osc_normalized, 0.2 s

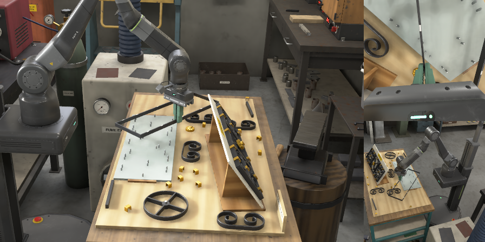R 586 -7 65, 0 0 -100, -75 66 0, 4. Base. Camera 641 -1632 858, -2 90 -44, 100 4 3

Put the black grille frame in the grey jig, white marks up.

[-0.033, -0.175, 0.000, -0.004, 0.004, 0.224, 1.00, 0.000, 0.000, 0.000]
